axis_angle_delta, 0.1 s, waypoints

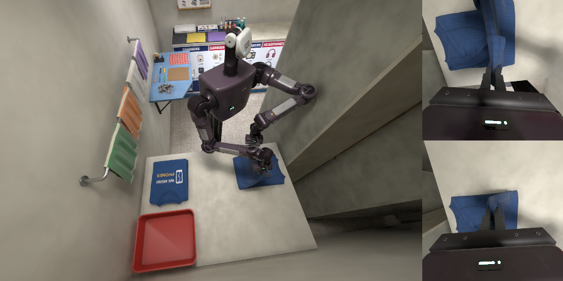R 494 -78 245, 17 -4 -98, -52 -85 -5, 7. L 329 18 243, 15 -7 -99, -69 -73 -5, 7. Base. Camera 572 -521 1212, -42 31 -85, 62 79 -2

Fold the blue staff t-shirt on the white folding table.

right position: 0.1 -2.4 0.0; rotation: -0.13 -0.02 -0.99 3.4; gripper: 0.6
left position: 0.8 -1.5 0.0; rotation: 0.05 -0.09 -1.00 3.4; gripper: 0.6
base: -0.5 -0.3 2.9
